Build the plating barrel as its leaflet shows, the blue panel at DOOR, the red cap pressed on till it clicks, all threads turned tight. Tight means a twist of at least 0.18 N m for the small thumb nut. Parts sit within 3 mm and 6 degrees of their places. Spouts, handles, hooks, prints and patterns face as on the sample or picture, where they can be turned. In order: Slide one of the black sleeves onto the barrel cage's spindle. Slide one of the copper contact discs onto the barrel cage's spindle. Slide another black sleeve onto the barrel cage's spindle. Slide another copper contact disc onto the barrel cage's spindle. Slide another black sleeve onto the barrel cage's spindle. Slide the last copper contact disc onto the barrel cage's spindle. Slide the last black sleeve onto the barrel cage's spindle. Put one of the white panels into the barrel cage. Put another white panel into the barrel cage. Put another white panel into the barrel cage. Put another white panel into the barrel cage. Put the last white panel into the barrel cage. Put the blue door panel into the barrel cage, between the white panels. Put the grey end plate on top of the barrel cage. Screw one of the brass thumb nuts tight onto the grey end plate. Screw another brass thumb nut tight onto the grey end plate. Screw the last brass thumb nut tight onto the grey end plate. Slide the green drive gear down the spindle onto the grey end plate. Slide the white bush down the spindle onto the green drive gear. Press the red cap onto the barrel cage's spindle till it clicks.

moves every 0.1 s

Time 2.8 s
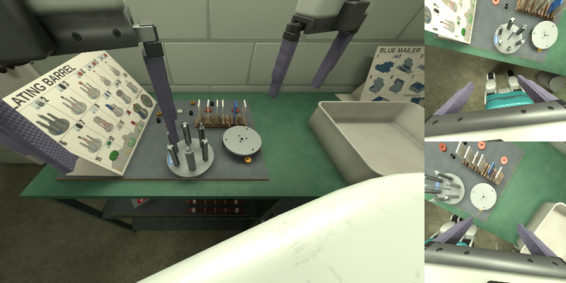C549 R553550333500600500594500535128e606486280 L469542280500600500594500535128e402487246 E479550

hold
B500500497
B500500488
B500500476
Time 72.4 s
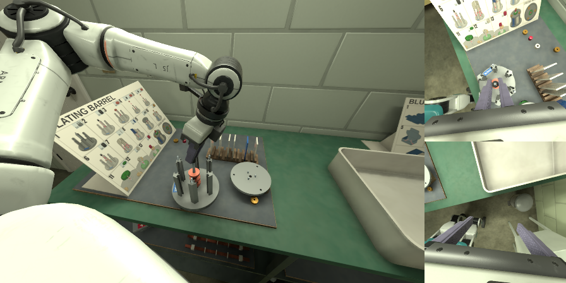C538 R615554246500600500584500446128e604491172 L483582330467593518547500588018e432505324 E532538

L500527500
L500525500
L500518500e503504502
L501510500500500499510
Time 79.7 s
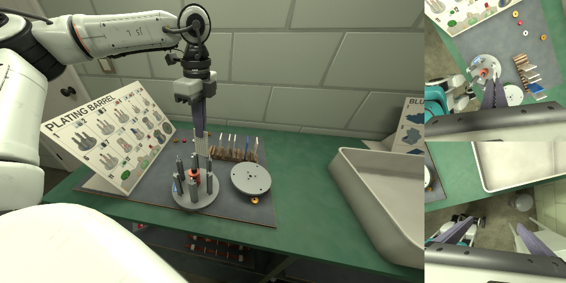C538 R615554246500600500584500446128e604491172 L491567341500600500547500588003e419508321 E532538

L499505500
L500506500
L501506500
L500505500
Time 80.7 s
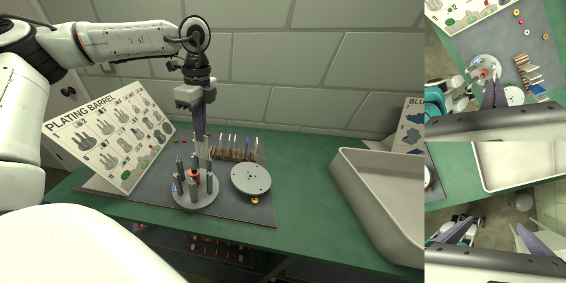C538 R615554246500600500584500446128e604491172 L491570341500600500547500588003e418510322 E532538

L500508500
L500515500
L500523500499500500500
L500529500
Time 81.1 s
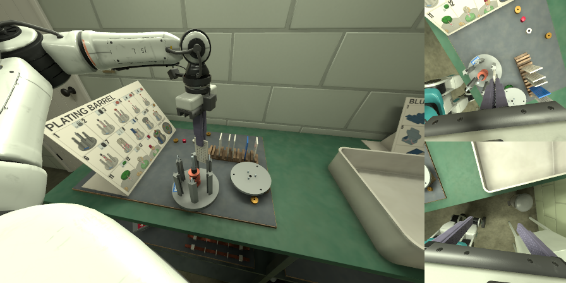C538 R615554246500600500584500446128e604491172 L491575341500600500547500588003e418512323 E532538

L500532500e499508503
L500531500
L500528500
L500524500
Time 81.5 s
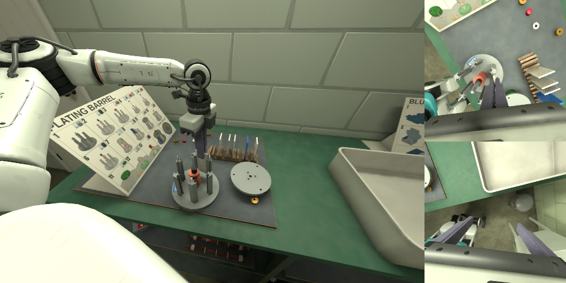C538 R615554246500600500584500446128e604491172 L491591341500600500547500588003e418516324 E532538

L500516500
L500508500499500500510
hold
hold
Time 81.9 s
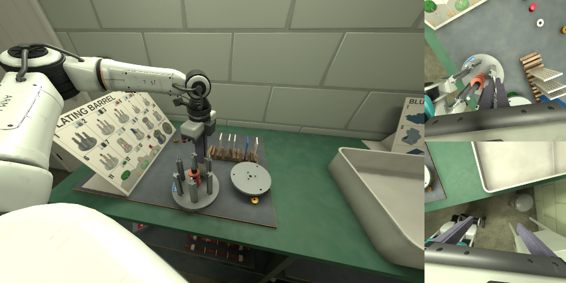C538 R615554246500600500584500446128e604491172 L491595341500600499547501588013e418518325 E532538

hold
hold
hold
L500493500
L500485500
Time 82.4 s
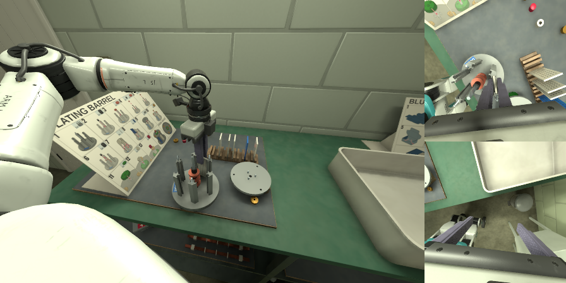C538 R615554246500600500584500446128e604491172 L491594341500600499547501588013e418518325 E532538

L501473503500503500500
L504465507500508500508
L509473516500518500500e514488501
L514486525501527500500
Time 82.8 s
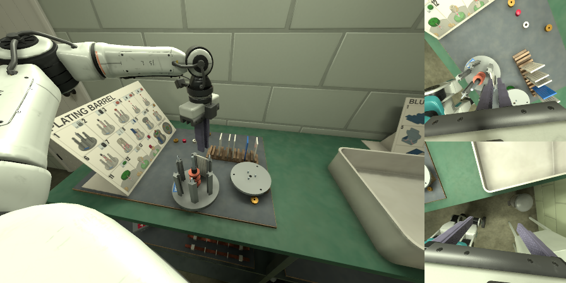C538 R615554246500600500584500446128e604491172 L493582345500600499560501580013e421514325 E532538

L516495529501532500500
L516499529500533500500
L516499529501533500500
L516499529501533500500
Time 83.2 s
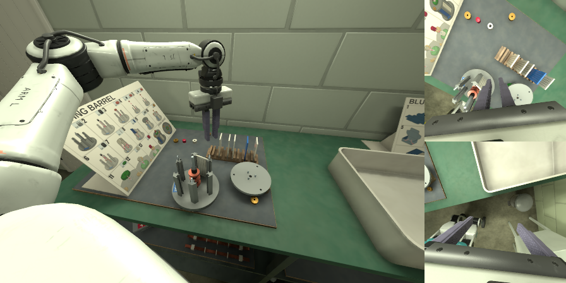C538 R615554246500600500584500446128e604491172 L500580357500600499591501542021e431515328 E532538

L516499530501533500500
L516500530501532500500e528503504
L515505527501530500500e527504503
L513510524501527499500
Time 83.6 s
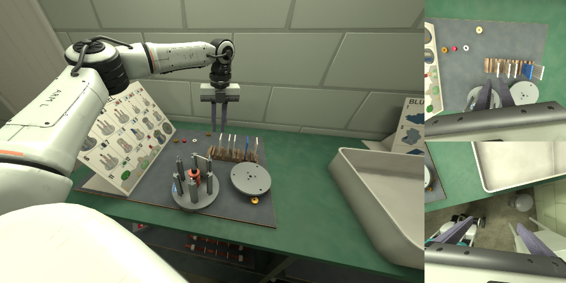C538 R615554246500600500584500446128e604491172 L507581370499600499600500495021e444517330 E532538

L508513516501518499500
L504513507501508500500
L501508502
hold
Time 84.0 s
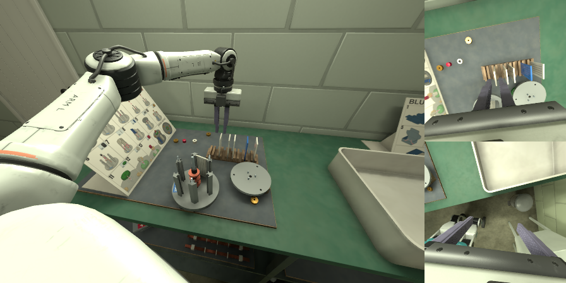C538 R615554246500600500584500446128e604491172 L510586374500600500598500478021e449521331 E532538

hold
hold
L500506500
L501513500
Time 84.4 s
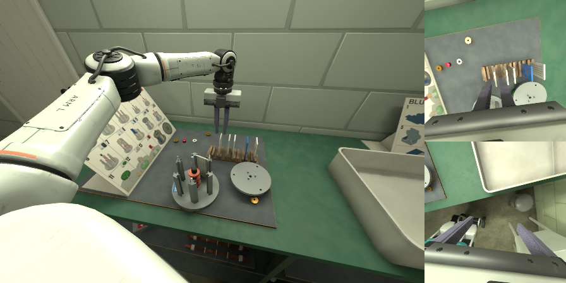C538 R615554246500600500584500446128e604491172 L510588374500600500598500478021e448521331 E532538

L500520500500499500500
L500522500
L500517500
L500511500
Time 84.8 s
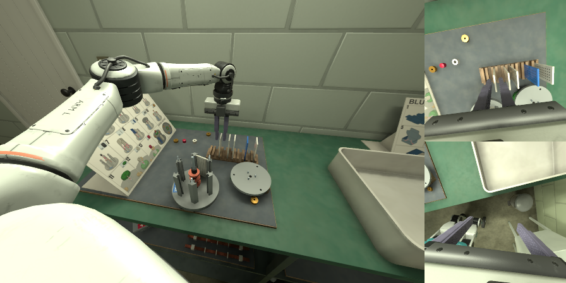C538 R615554246500600500584500446128e604491172 L510596374500600500598500479021e448525332 E532538

hold
hold
L500500500500500500479
hold
hold
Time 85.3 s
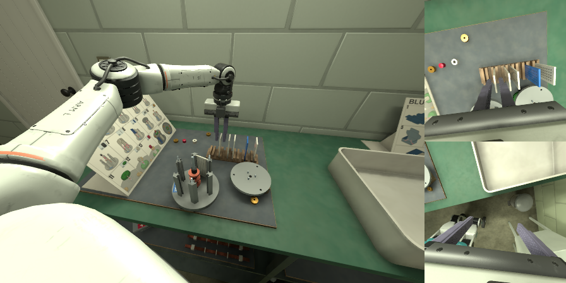C538 R615554246500600500584500446128e604491172 L510597374500600500598500479021e448525332 E532538

hold
hold
hold
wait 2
L500494500
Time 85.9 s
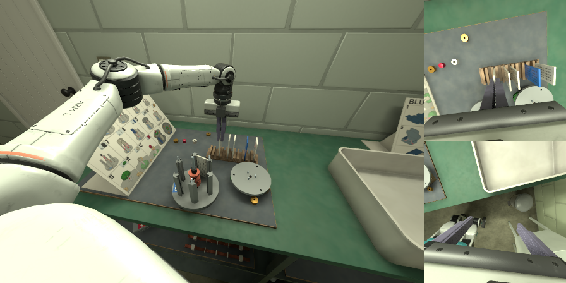C538 R615554246500600500584500446128e604491172 L510597374500600500598500479003e448525332 E532538

L500487500
L500476500
L500466499
L499460496
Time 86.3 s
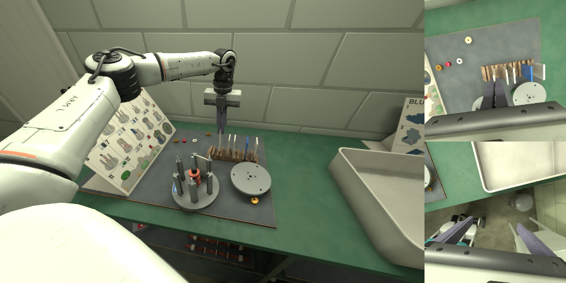C538 R615554246500600500584500446128e604491172 L510585374500600500598500479003e448521331 E532538

L497458491500499500500
L495460481500497500500e489478493
L493464471500495500500e483478492
L491470464499494500500e478483492
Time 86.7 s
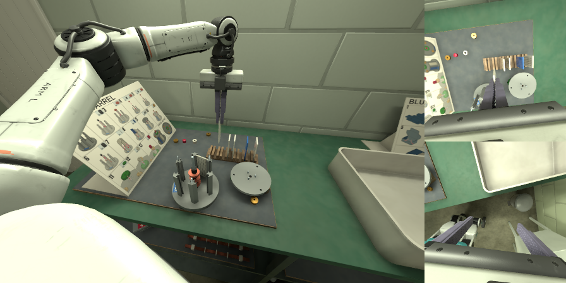C538 R615554246500600500584500446128e604491172 L507567364500600501599500485003e443512328 E532538

L489475459499494500500
L489480457499494501500
L489484455499493500500
L489489454499493500500
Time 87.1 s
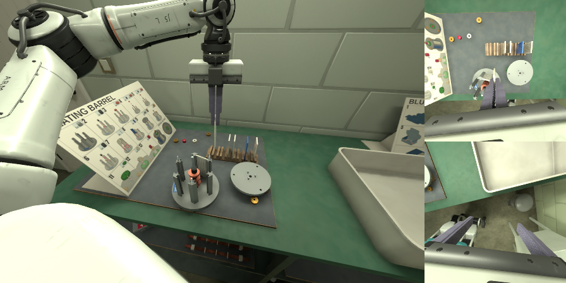C538 R615554246500600500584500446128e604491172 L503560348500600501600500493003e432507325 E532538

L489496455499493500500e481494492
L491509462498494500500e484498494
L493520471498495500500
L496520484
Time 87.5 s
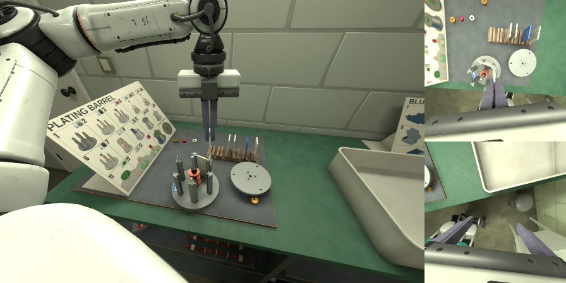C538 R615554246500600500584500446128e604491172 L498564330500600500600500503003e424506322 E532538

L499515494
L500508498
hold
hold
hold
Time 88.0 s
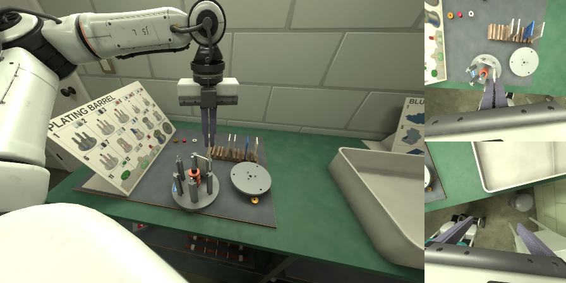C538 R615554246500600500584500446128e604491172 L498567329500600500600500503003e423508323 E532538

L500502501
L500505502
L500506502
L500505501
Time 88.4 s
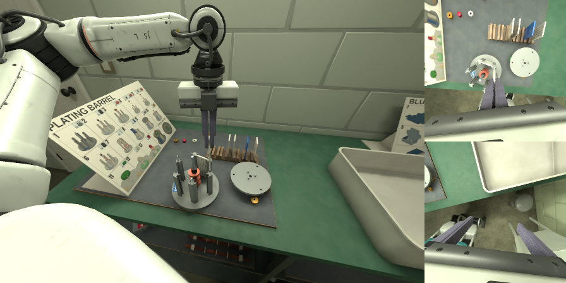C538 R615554246500600500584500446128e604491172 L498568330500600500600500503003e423509323 E532538

L500505500
L500507500
L500500500
L500500501
